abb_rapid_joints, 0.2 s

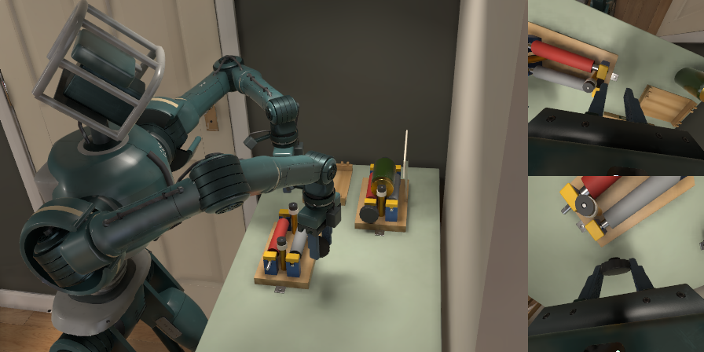R joints 115 -10 -123 74 -51 65 88, 442 95 111, -1 0 -100, 34 94 0, 46. L joints 107 78 -102 132 96 -91 -120, 327 299 138, 0 0 -100, -11 99 0, 30. Torso joints 383. Base. Camera 635 -919 957, -25 81 -53, 97 23 -9
T_ROB_R: MoveAbsJ [115.2,-10.5,-123.5,74.3,-51.1,64.6,87.7], vmax, fine, tool0;
T_ROB_R: g_MoveTo 46.4;
T_ROB_L: MoveAbsJ [107.0,77.7,-102.1,131.5,95.8,-91.2,-120.2], vmax, fine, tool0;
T_ROB_L: g_MoveTo 30.0;
Set_torso [383.0];
Set_base [0.0,0.0,0.0];

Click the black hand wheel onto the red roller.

T_ROB_R: MoveAbsJ [115.8,-4.9,-122.3,79.9,-45.3,63.1,97.2], vmax, fine, tool0;
T_ROB_R: g_MoveTo 36.6;
T_ROB_L: MoveAbsJ [107.0,77.7,-102.1,131.5,95.8,-91.2,-120.1], vmax, fine, tool0;
Set_base [-0.1,0.1,0.0];
